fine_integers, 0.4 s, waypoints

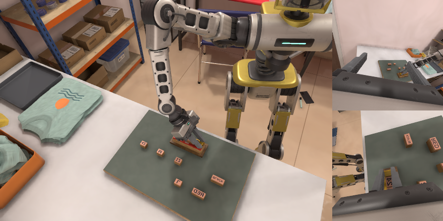R 366 -288 82, 23 59 -78, 93 -36 0, 19. L 371 110 440, 66 -71 -24, -71 -69 13, 110. Base. Camera 801 -290 831, -60 -16 -78, -15 99 -8
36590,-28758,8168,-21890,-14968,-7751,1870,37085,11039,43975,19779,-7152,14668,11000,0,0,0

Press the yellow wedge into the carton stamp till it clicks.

36553,-28831,8097,-22075,-14948,-7595,3229,37277,10929,43976,19801,-7153,14642,11000,-7,-1,-1
